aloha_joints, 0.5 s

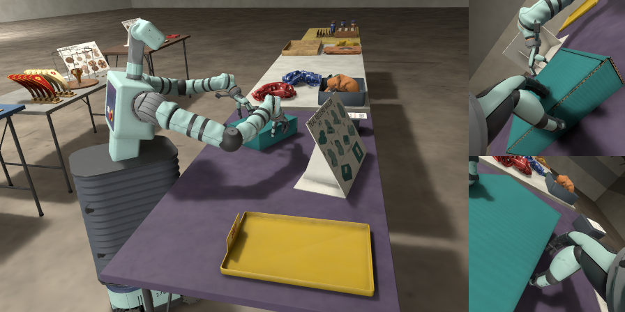R joints 60 53 -33 86 88 -74 41, 646 -214 53, -7 21 -97, 95 30 0, 57, tips 13 5 105, 18 74 105, 3 74 105. L joints 75 39 -49 90 97 -64 5, 582 -15 88, 7 -19 -98, -35 91 -21, 57, tips 13 -4 105, 18 -74 105, 4 -74 105. Torso joints 153. Base. Camera -165 -1576 698, 36 83 -43, 90 -42 -6
[1.312, 0.673, -0.849, 1.563, 1.686, -1.114, 0.080, 0.71, 0.013, -0.004, 0.105, 0.018, -0.074, 0.105, 0.004, -0.074, 0.105, 1.055, 0.927, -0.571, 1.495, 1.533, -1.299, 0.708, 0.70, 0.013, 0.005, 0.105, 0.018, 0.074, 0.105, 0.003, 0.074, 0.105, 0.153, 0.000, 0.000, 0.000]

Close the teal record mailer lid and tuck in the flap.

[1.300, 0.668, -0.851, 1.558, 1.675, -1.105, 0.068, 0.72, 0.013, -0.004, 0.105, 0.018, -0.075, 0.106, 0.003, -0.074, 0.105, 1.056, 0.926, -0.571, 1.493, 1.533, -1.299, 0.707, 0.71, 0.013, 0.005, 0.105, 0.018, 0.074, 0.105, 0.003, 0.074, 0.105, 0.153, 0.000, 0.000, 0.000]
